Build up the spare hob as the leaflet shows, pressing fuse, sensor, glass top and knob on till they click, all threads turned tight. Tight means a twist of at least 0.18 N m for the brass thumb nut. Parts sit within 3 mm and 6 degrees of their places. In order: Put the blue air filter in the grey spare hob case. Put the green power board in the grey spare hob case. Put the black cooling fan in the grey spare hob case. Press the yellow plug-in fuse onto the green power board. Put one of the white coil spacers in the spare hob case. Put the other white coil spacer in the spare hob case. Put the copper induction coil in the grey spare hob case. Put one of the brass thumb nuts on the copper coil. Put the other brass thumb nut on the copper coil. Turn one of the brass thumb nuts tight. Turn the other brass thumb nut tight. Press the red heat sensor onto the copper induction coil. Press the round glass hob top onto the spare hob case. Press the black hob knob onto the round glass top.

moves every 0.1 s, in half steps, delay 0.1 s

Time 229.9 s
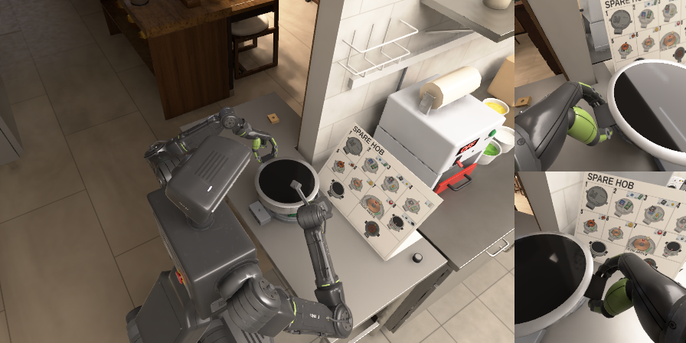C550 R550767437475588540585501552041t515518624i524575626m506571625r490543556l478542551e555764339 L514766497523588459414499448041t515481624i524424625m506427625r490457556l478459551e415754483

R524536515 L522534513
R520534510502498499500 L517532510
R514528505 L512528503
R508524501 L508524501503498500500
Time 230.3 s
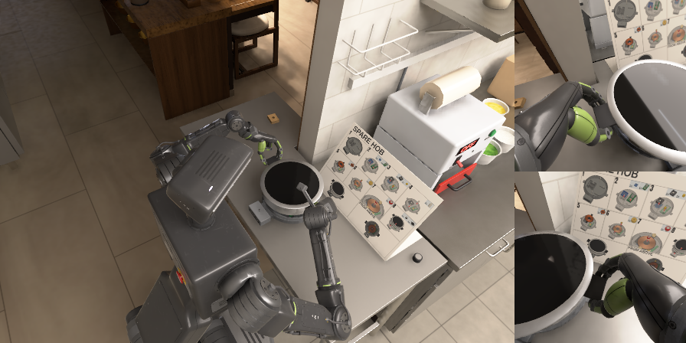C550 R555776440475588540585501553041t515518624i524575626m506571625r490543556l478542551e554765337 L519774500523588459414499448041t515481625i524424625m506427625r490457556l478459551e419757482

R503512500 L503510500
L500502497502500499500
hold
hold
